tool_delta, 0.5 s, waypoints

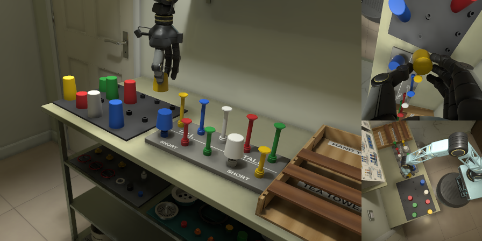R -43 334 1035, 2 100 5, 29 -5 96, 41, tips 0 -32 176, 30 27 178, 0 33 178, -30 24 177. Camera 540, 3 44 90, 100 -6 0

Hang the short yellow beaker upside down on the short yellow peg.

R392431475500500502485t500506498i500498499m500490498r500502500
